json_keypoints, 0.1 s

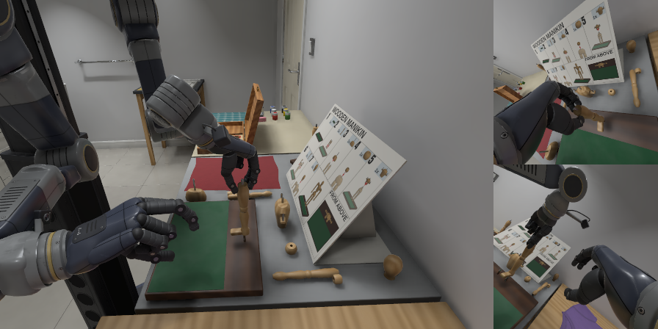R 365 -245 207, 62 44 -64, 52 38 76, 50, tips 15 15 125, 24 79 126, 6 79 125, -10 40 66, -21 39 60. L 416 -37 181, 1 3 -100, -67 -74 -3, 17, tips 15 -31 124, 23 -65 126, 6 -59 125, -10 -43 56, -22 -42 51. Base. Camera 541 -524 491, -20 87 -46, 98 21 -3
{"right": {"points": [290.0, -298.0, 284.8, 346.5, -257.9, 180.9, 382.9, -231.5, 234.1], "thumb": [14.7, 14.5, 124.6], "index": [23.7, 78.8, 125.7], "middle": [6.0, 79.4, 125.1], "ring": [-9.8, 40.0, 66.2], "little": [-21.4, 39.0, 59.6]}, "left": {"points": [414.7, -41.0, 301.1, 403.3, -50.9, 180.7, 427.8, -23.7, 181.7], "thumb": [15.1, -30.5, 124.1], "index": [23.4, -64.8, 125.6], "middle": [5.9, -59.4, 124.6], "ring": [-10.0, -43.1, 55.9], "little": [-21.7, -42.2, 50.9]}, "base": [0.0, 0.0, 0.000]}

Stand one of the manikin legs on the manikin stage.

{"right": {"points": [290.1, -297.9, 284.9, 346.6, -257.9, 180.8, 382.9, -231.5, 234.1], "thumb": [14.7, 14.4, 124.5], "index": [23.8, 79.0, 125.7], "middle": [5.9, 79.5, 125.1], "ring": [-10.1, 40.2, 66.7], "little": [-21.2, 39.0, 59.5]}, "left": {"points": [415.4, -41.3, 296.3, 408.2, -45.0, 176.1, 422.4, -29.4, 176.7], "thumb": [17.0, -39.9, 121.4], "index": [22.7, -56.2, 123.9], "middle": [5.9, -58.5, 124.3], "ring": [-10.1, -43.4, 55.7], "little": [-21.0, -41.6, 50.8]}, "base": [0.0, -0.1, 0.000]}
